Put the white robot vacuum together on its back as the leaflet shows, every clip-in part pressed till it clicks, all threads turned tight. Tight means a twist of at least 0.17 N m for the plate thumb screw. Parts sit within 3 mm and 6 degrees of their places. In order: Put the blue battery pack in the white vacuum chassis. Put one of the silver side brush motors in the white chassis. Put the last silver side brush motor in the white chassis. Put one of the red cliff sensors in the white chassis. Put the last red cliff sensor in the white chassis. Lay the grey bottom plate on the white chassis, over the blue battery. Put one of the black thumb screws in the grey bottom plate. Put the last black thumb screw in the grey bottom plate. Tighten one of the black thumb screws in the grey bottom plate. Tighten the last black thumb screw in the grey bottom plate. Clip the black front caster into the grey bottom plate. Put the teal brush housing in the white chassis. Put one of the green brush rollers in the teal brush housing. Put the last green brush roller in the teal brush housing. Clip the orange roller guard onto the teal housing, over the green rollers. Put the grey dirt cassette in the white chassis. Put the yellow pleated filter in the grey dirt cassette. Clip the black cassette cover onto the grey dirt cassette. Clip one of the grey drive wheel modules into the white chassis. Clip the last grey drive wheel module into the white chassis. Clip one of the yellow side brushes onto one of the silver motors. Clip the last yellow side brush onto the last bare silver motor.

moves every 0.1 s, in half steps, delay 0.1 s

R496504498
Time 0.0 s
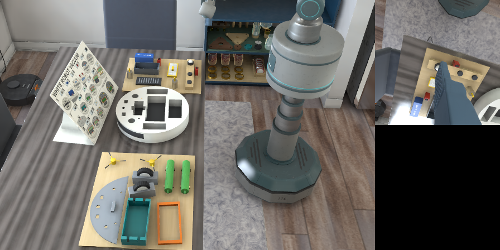C542 R535775739500600500498500400090e592642723

R496502498 B501502500
B505508500
R496502498 B510516500
B515525500
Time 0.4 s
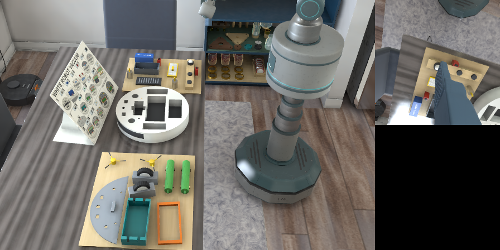C542 R533775737499600500498500400090e590642720

B520533500
B525541500
B529547501
B532553501
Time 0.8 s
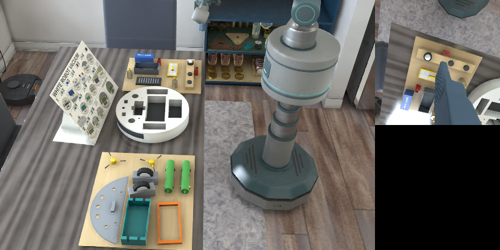C542 R525775724499600500498500400090e583642709

B534557501
B536561500
B538564500
B539565501
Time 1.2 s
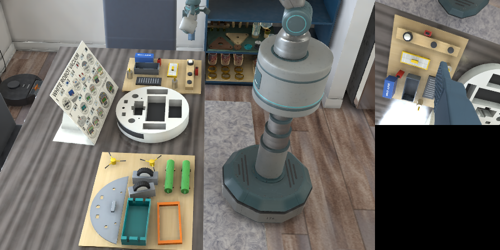C542 R509775697499600500498500400090e565642681

B539565501
B538563501
B537561500
B535557500
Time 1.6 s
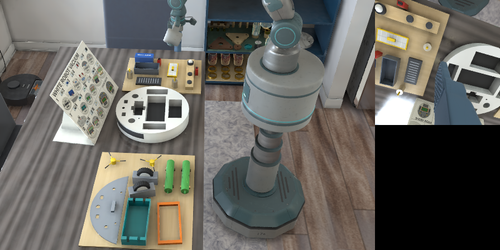C542 R494775675500600500498500400090e553642661

B532552500
B528546501
B524540501
B520533500
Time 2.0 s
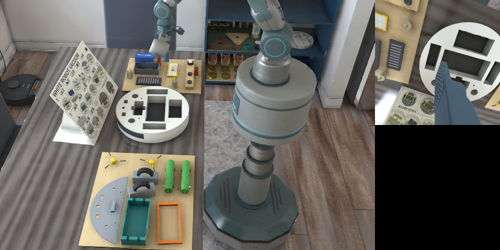C542 R482775654500600500499500400090e540642640

B515525500
B509516500
B504507500
hold
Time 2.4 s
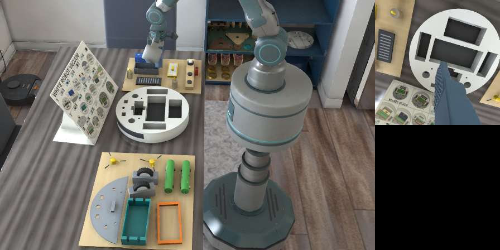C542 R476775645500600500499500400090e533642630

hold
hold
hold
hold
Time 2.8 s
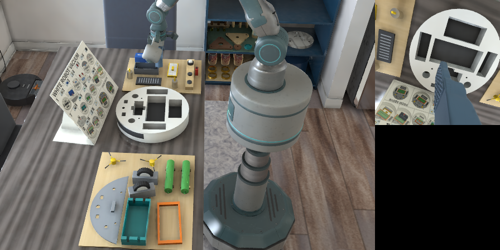C542 R476775646500600500499500400090e533642629

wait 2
R498510499e528490497
R496522498e528500497
R496536498e528516496
R496548498e528526497
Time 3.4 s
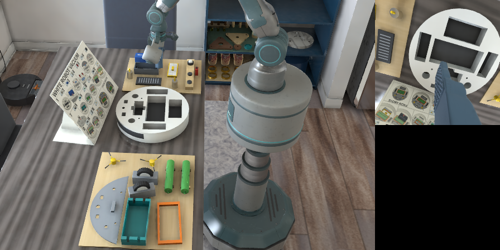C542 R476777646499600500499500400090e533644629

R498558499e523532497
R498558499e522532499
R498552499e525530498
R498546499e528528496
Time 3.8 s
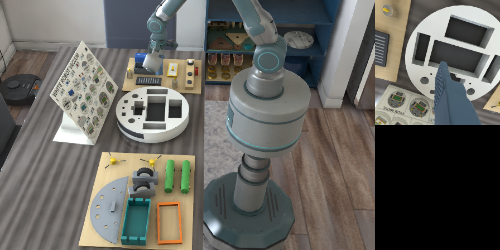C542 R476789646500600500499500400090e532655630

R498548499e528528497
R496548498e526528497
R496548500e526528497
R496546500e528528497
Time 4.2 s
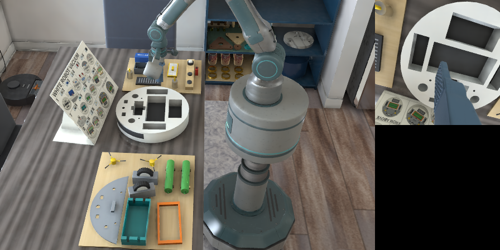C542 R476798646500600500499500400090e532664630

R498548499e528528497
R498546499e528528496
R498544499e528528496
R498538499e533524495
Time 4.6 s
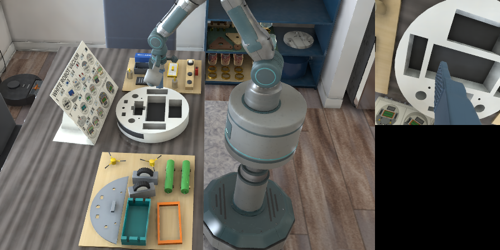C542 R476807646500600500499500400090e532673630

R496524498e533512495
hold
hold
hold
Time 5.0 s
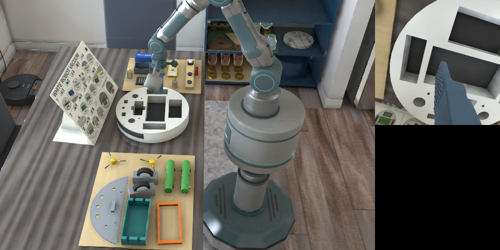C542 R476810646500600500499500400090e533677629

hold
hold
R496494509
R492484523500500500463
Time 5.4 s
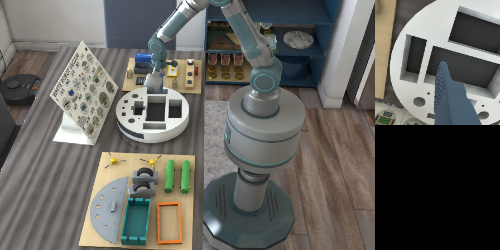C542 R476810646500600500499500400090e533677629

R480480557
R470488590500502500500
R462500617
R459510627501502498500
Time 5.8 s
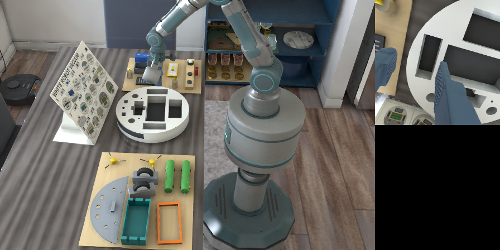C542 R473806656499600500498500400053e533678634

R458514628501502498500
R458518628
R458518628502504501500
R458518628
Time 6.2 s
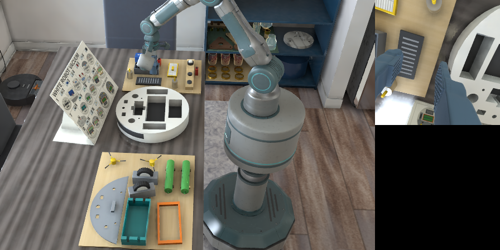C542 R465809685500600499497499400053e525690651

R458518628
R458520630502502501500
R458522630
R458524628503502499500
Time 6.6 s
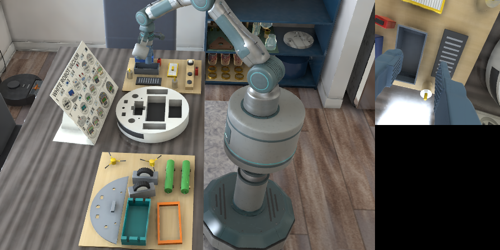C542 R457812711500600498495498400053e519705665

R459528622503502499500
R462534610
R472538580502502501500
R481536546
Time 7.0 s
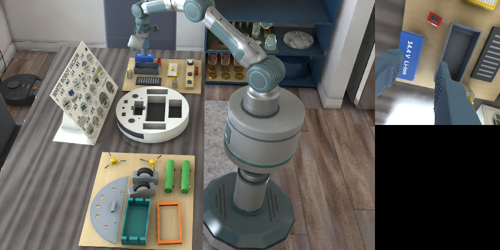C542 R451816732501600498494498400053e515722675

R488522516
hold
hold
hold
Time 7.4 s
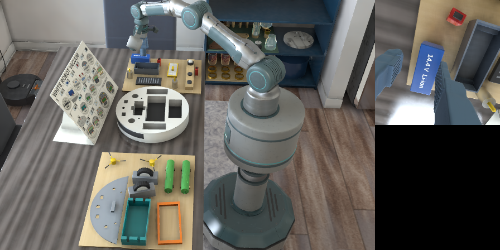C542 R449821738500600499493499400053e514731679

hold
R495478502
R495454502
R495436502
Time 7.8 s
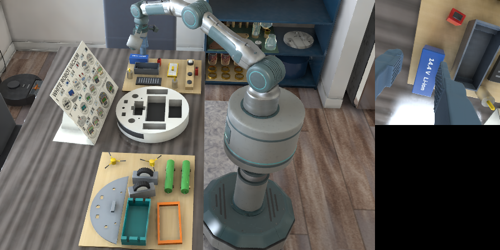C542 R449818738500600499493499400053e514730678

R496444498
R496464500
hold
hold
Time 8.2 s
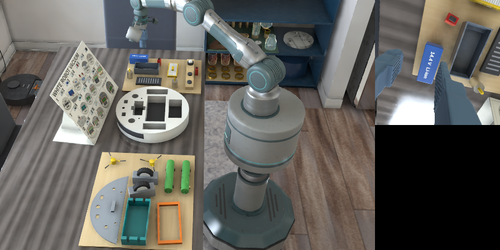C542 R449808738500600499493499400053e515725677

hold
hold
R487512499
R480526495
R468548492
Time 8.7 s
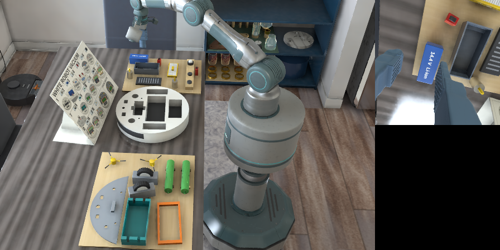C542 R448809738500600499493499400053e514728677

R460560490
R462554491
R473540496
R487518500
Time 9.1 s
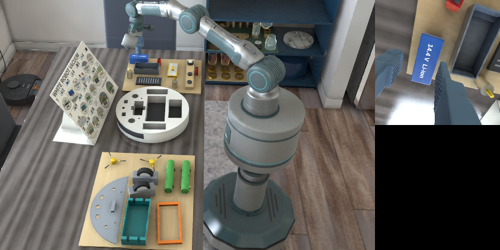C542 R443819736501600499493499400053e510736677

R491508500
R493502501499500502500
hold
hold
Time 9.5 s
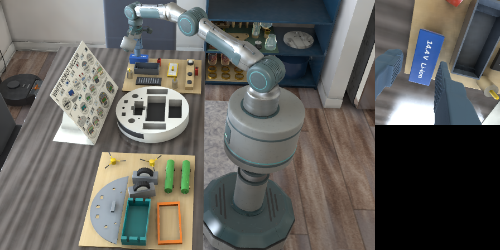C542 R442821736500600499493499400053e510738678

R496514500
R497526501
R497536501
R497536503
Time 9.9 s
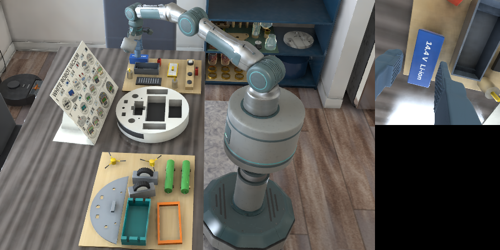C542 R442823736500600499493499400053e510739678

R494530504
R495522506
hold
R495508502
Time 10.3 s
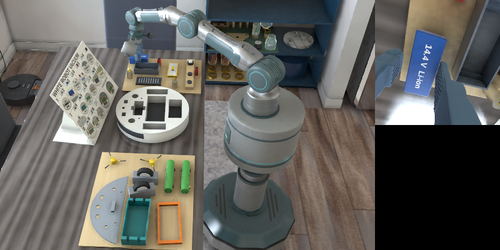C542 R442829736500600499493499400053e509742678

hold
R495504502500500500476
hold
hold
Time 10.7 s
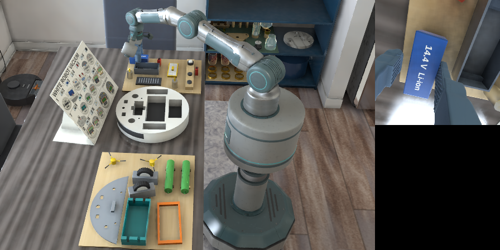C542 R442829736499600499493499400053e510742679

hold
hold
hold
hold
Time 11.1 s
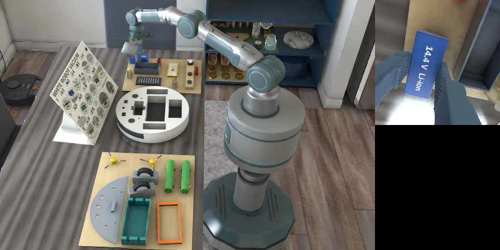C542 R442829736499600499493499400041e510742679

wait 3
R491504500
hold
R491504500
hold
hold
R493490501
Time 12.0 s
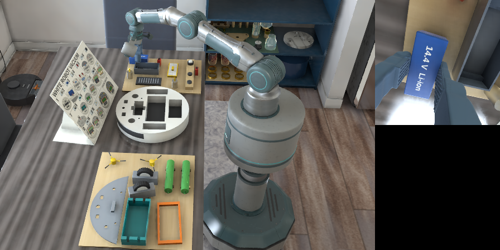C542 R442829736499600499493499400041e509743678

R493474501
R495450502
R495434496502504501500
R498432471501514498500
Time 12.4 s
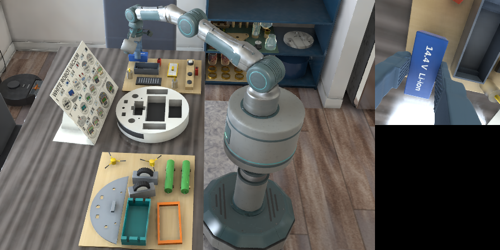C542 R442821736499600499492499400041e510737678

R501442436501524498500
R500460399499538497500
R502470376500548500500
R503482360498554499500
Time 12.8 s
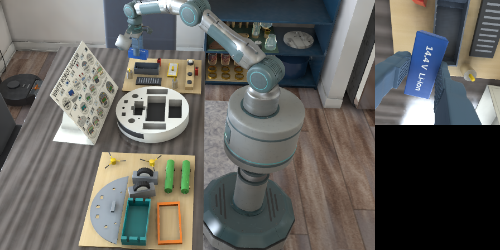C542 R442812718499600499468499405041e512717667

R504488358498554499500
R504494358498554499500
R504494358498556499500
R504492358498556499500
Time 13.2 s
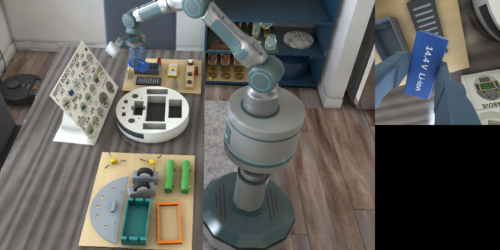C542 R444810690499600499435499424041e514701652

R504492358498556499500
R504494358500554500500
R504496358500554500500
R504496358498554499500
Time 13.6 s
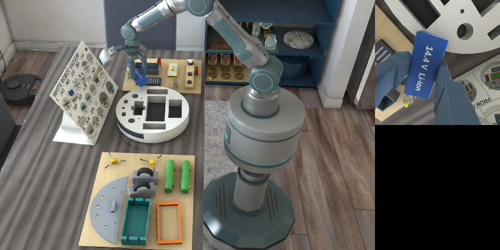C542 R445808665498600499413498451041e516694641

R504498358498556499500
R503504365499554497500
R502512376499548497500
R501520412498534499500
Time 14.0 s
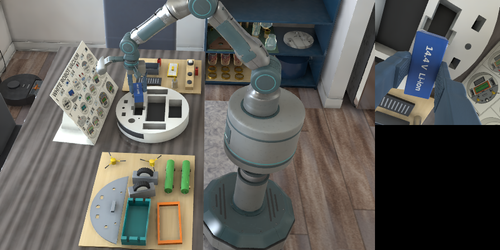C542 R446809634499600500400499491041e517688624

R499524449500520500500
R498518481
R496510494
R496502500498500499500
